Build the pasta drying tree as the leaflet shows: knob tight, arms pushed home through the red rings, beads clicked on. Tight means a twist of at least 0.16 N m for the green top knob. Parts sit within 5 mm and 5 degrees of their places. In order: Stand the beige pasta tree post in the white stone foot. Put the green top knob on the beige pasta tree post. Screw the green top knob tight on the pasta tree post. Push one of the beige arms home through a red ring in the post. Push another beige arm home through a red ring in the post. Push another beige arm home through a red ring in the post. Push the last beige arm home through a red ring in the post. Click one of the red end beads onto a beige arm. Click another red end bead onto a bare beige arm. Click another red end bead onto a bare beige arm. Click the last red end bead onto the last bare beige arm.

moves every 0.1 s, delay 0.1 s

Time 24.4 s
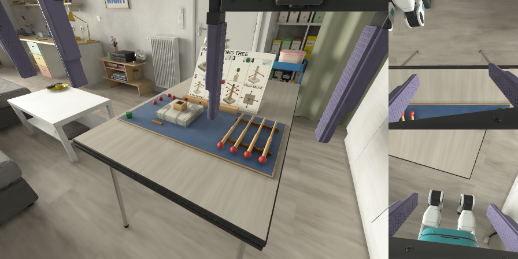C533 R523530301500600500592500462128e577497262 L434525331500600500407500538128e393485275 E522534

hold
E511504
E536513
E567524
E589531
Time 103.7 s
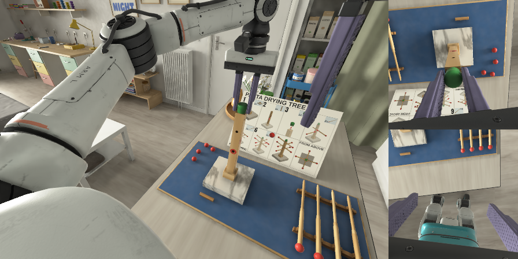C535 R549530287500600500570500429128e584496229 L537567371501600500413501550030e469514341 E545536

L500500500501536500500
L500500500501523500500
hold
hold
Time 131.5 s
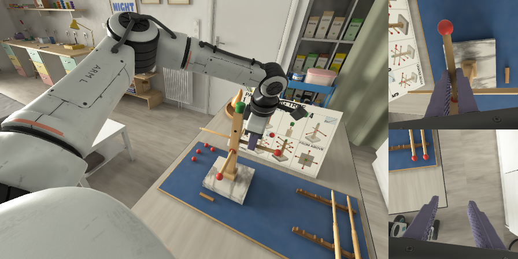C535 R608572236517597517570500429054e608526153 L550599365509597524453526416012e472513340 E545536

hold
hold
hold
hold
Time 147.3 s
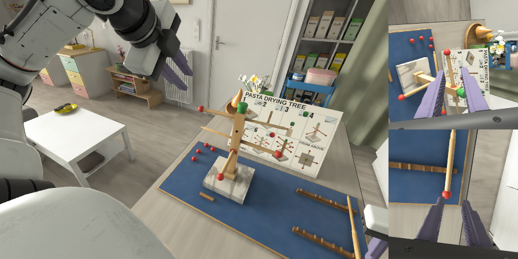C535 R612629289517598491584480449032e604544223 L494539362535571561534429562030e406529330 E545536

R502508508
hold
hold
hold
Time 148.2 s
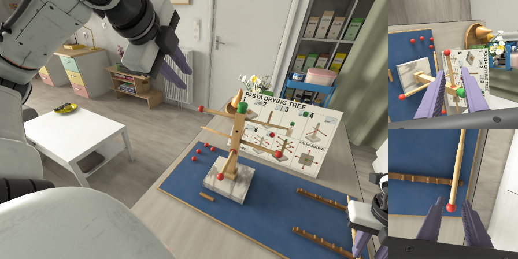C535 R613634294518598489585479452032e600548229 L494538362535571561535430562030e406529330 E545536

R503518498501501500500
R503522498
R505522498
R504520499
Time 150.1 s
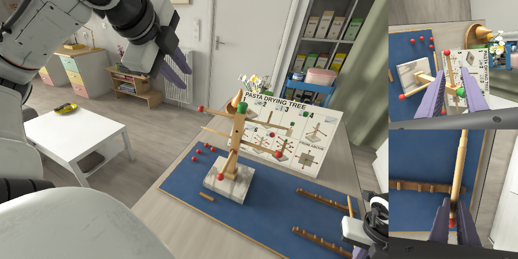C535 R616649293518598490585479451012e598556230 L494538362535571561535430562030e406529330 E545536

R500491500
R500484500500501500500
R500477500501504500500
R500472499503511500500
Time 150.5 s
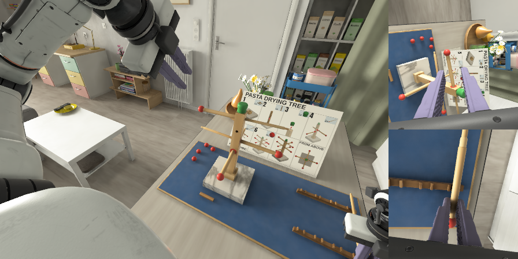C535 R616644293518598490584479450012e599554229 L494538362535571561535430562030e406529330 E545536

R500469497504518500500 L500500499
R499466497505524500500
R498465496506528500500
R498464496506530500500
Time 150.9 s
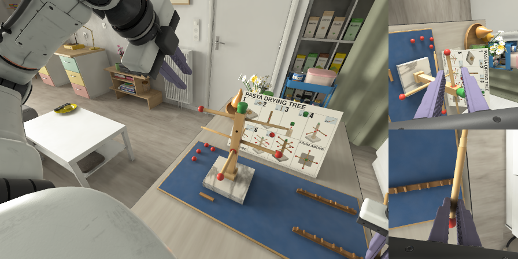C535 R615630292516598492564484425012e603547224 L494538362535571561535430562030e406529330 E545536

R499464496506531500500
R498465496506531500500
R498465495506530501500
R498465495506530501500
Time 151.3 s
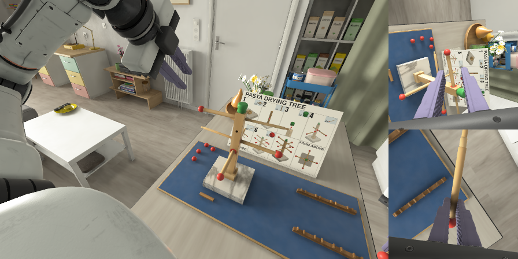C535 R615614290513599495523492403012e607539219 L494538362535571561535430562030e406529330 E545536

R498465495506531501500
R498466495505531502500
R499466495505530502500e503483490
R499467494505530502500e502481491
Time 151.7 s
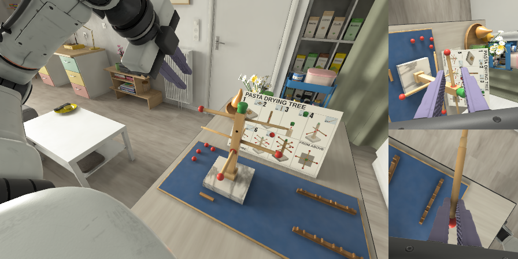C535 R614598287510600499475501403012e609533214 L494538362535571561535430562030e406529330 E545536

R499468493504531502500e502485489
R500471492504530502500e502489491
R502475493503527502500e501489491
R502483495502520502500
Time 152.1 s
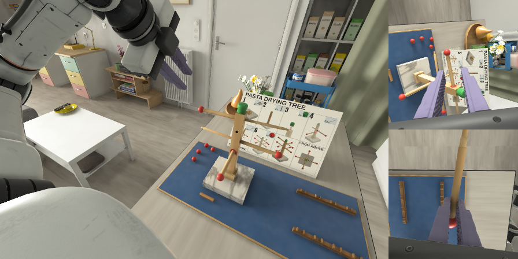C535 R614584284507600502435506425012e610526209 L494538362535571561535430562030e406529330 E545536

R502490497501513501500
R501496498501506500500
hold
hold
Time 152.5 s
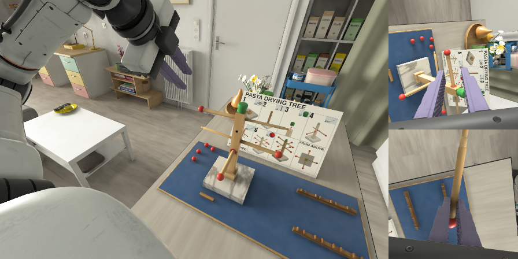C535 R614580283506600503423507437012e610524207 L494538362535571561535430562030e406529330 E545536

hold
B500500501
R500500500 B499500505
B498500510
B497500514
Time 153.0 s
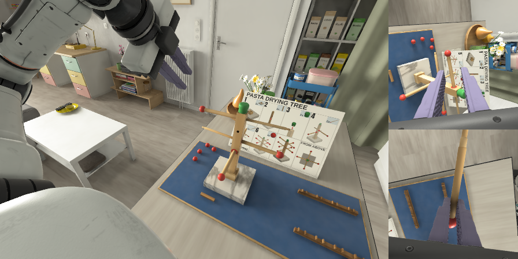C535 R614580283506600503423507437012e610524206 L494538362535571561535430562030e407529331 E545536

B497500519
B496500525
R500500501 L499500501 B495500529
B494500534
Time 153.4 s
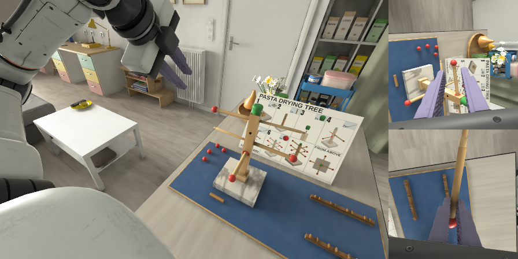C535 R614580283506600503423507437012e610524205 L494538362535571561535430562030e408529331 E545536

L499500500 B493500538
B492499543
B492499547
B491500551
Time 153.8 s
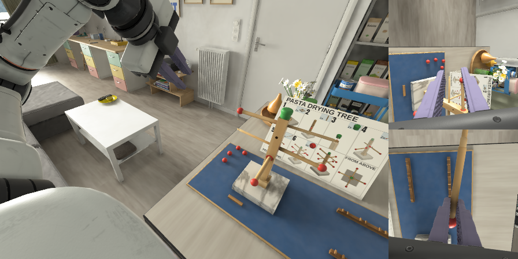C535 R614580283506600503423507437012e610524205 L494538362535571561535430562030e409529332 E545536

R500500501 L499500500 B490500555
R499499501 B489499558
B489499562
B489499565
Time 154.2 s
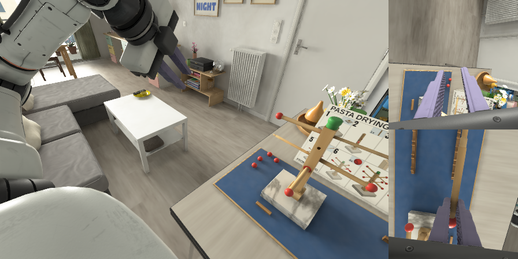C535 R614580283506600503423506437012e611524205 L493538362535571561534430562030e409529332 E545536

L500500500500499500500 B488499568
B487500571
B487500574
R499500500 L499500500 B487499576
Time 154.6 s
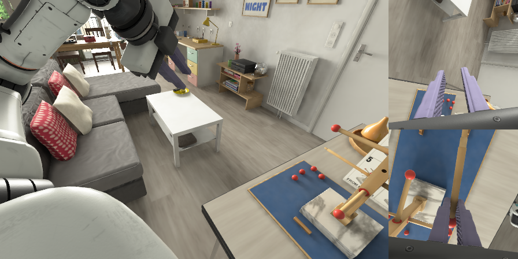C535 R614580283506600503423506437012e610524204 L493538362534571562534429562030e410529333 E545536

B486498578
B486499580
B486499581
B485499582
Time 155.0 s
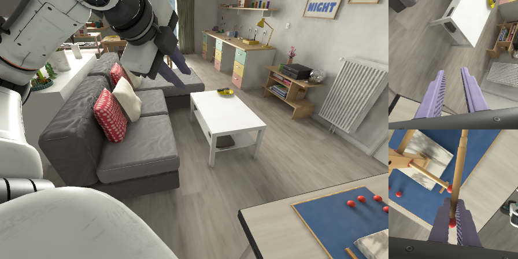C535 R614580283506600503423506437012e610524204 L493538362535571562534429562030e410529333 E545536

B485499583
B485499584
B485499584
B485499584
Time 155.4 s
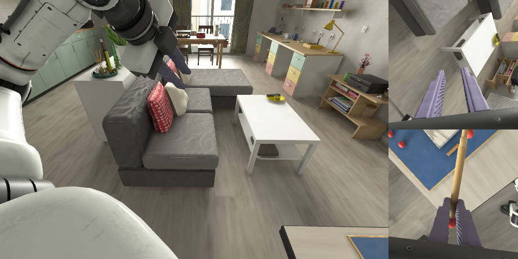C535 R614580283506600502423506437012e611524204 L493538362535571561534429562030e410529333 E545536

B485499584
B486499583
B486498582
B486498581
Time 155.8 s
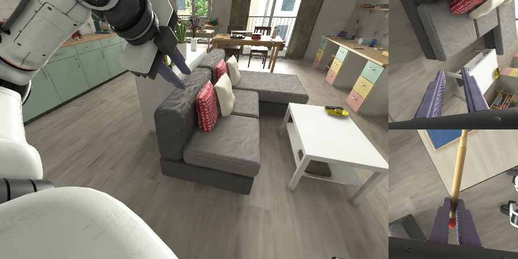C535 R614580283506600502423506437012e611524204 L493538362535571561534429562030e410529333 E545536

B486499579
B486500577
B486499576
B487499574
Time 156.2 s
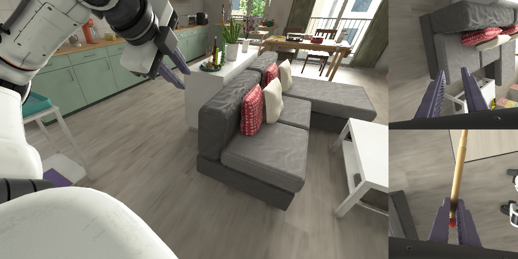C535 R614580283506600502423506437012e611524204 L493538362535571561534429562030e410529333 E545536

B488499571
R501500500 B488499567
B488499564
B489500561
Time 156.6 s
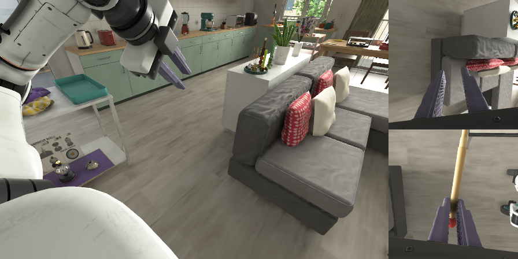C535 R614580283506600502423506437012e610524205 L493538362535571561534430562030e409529332 E545536

B490500558
B491500555
L501500500 B491499551
B492499546
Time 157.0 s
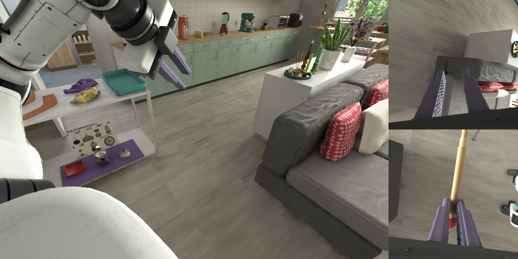C535 R614580283506600503423507437012e610524205 L493538362535571561534429562030e409529332 E545536

B492500541
B493500537
R500500500 B494500533
L501500500 B495500529
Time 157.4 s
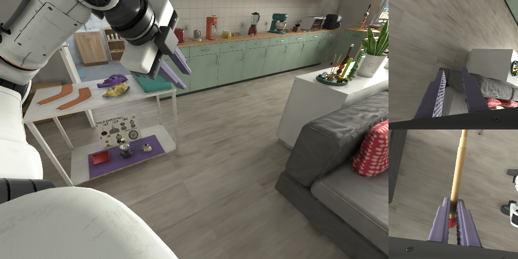C535 R614580283506600503423507437012e611524206 L493538362535571562534429562030e408529331 E545536

R501500499 B496500524
B497500519
B498500514
R501500499 L501500500500501500500 B498500509
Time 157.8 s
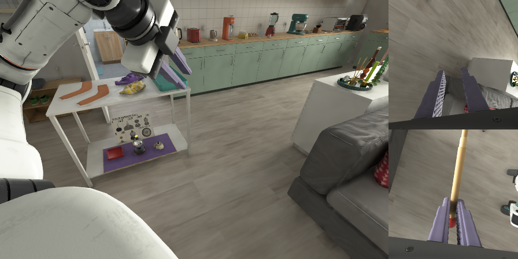C535 R614580283506600503423507437012e611524207 L494538362534571562534429562030e406529330 E545536

hold
B503500498
B511500493
B520500488
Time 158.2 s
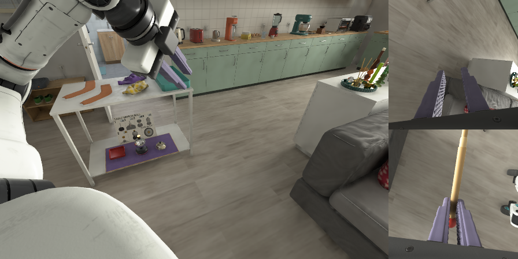C535 R615580283507600503423507437012e611524207 L494538362535571561534429562030e406529330 E545536

B529499483
B536499478
L502500500 B543499474
B550499470
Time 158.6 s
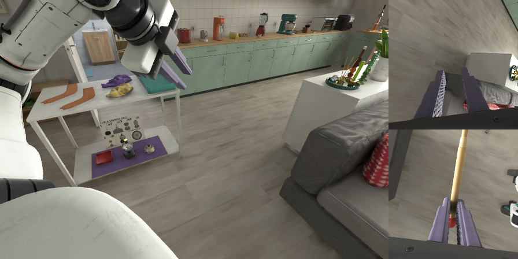C535 R615580283506600503423507437012e609524206 L494538362535571561534429562030e403529328 E545536

B556498466
R501501500 L502501501 B560498463
B563498461
B566498460
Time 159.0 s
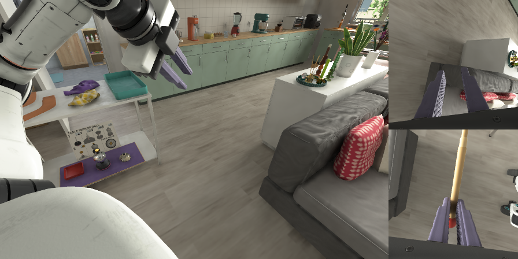C535 R615580283506600503423507437012e608524206 L494538362535571561534429562030e402529326 E545536

B567497459
B568497459
B567497459
B564498460
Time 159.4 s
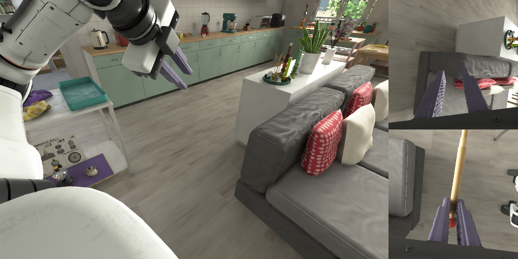C535 R615580283506600503423507437012e608524206 L494538362535571561535430562030e402529326 E545536

B561498462
B557498465
B552498468
B546499472
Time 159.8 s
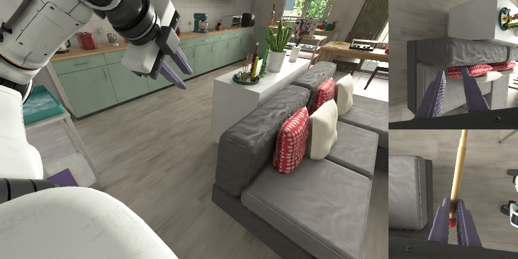C535 R614580283506600503423507437012e608524206 L494538362535571561535430562030e403528327 E545536

B539499476
B531500481
B523500486
R499499500 L498499499 B514500491
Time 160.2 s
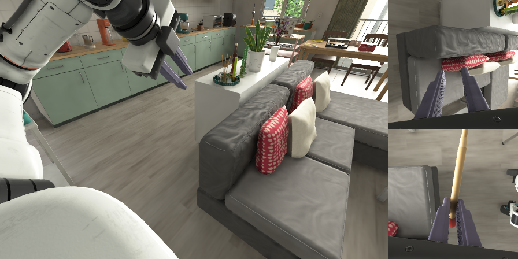C535 R614581283506600503423506437012e609524206 L494538362535571561535430562030e405528329 E545536

B506500496
B504500496
B508500490
B515500482
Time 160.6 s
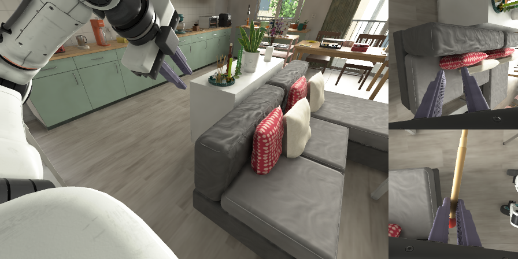C535 R615580283507600503423507437012e611524207 L494538362535571561534429562030e406529330 E545536

B523499474
R501501500 B529499466
B535499459
L501500500 B540498452
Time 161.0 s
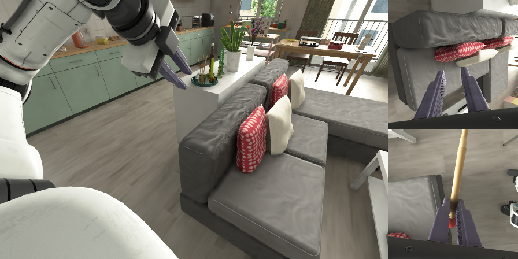C535 R615580283507600503423507437012e610524207 L494538362535571561534429562030e403529328 E545536

R501501500 B545498446
L502501500 B550498441
B554497436
R500500500 L501500500 B557496431
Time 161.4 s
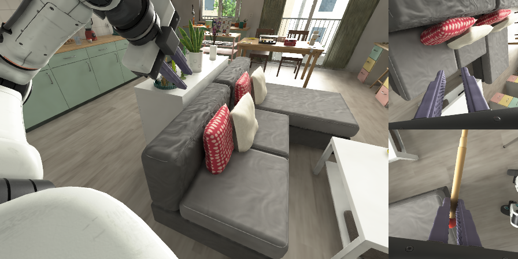C535 R615580283507600503423507437012e609524207 L494538362535571561534429562030e402529326 E545536

B560496427
R501500499 B563495424
L501500500 B565495422
B566495420
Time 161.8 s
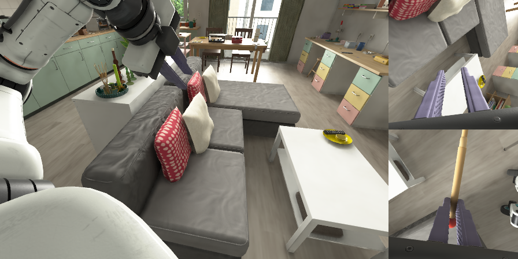C535 R615580282506600503423507437012e609524207 L494538362535571561534430562030e401528325 E545536

B567495420
B567495420
R500500499499501500500 B566495420
R500500499 B565495422
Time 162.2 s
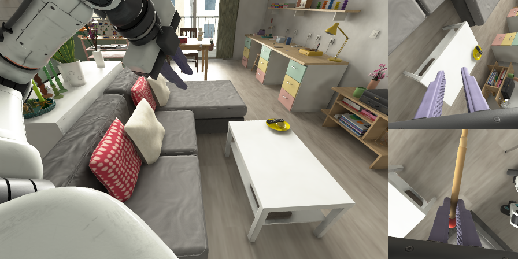C535 R615580282506600503423507437012e608524207 L494538362535571561534430562030e401528325 E545536

R500500500500500500500 B563496425
B560496428
B557496431
B553497435
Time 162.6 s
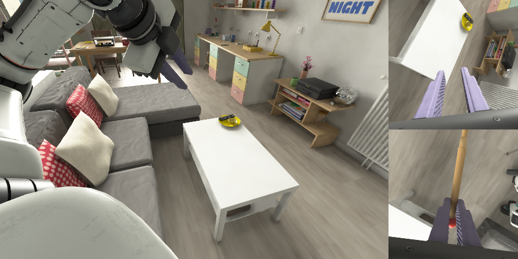C535 R615580283506600502423506437012e609524207 L494538362535571561535430562030e401528326 E545536

B549498441
B544498447
B539498453
L499499499 B534499460
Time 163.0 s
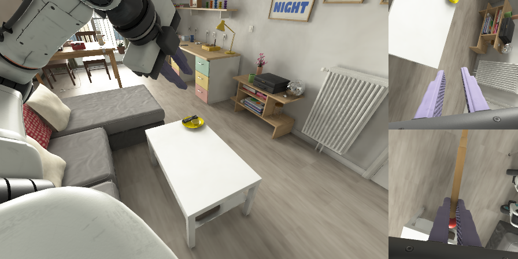C535 R614580283506600502423506437012e609524207 L494538362535571561535430562030e403528327 E545536

B528499467
R499499500 B521499474
R499499500 B514500482
R499499500 L498499499 B508500490
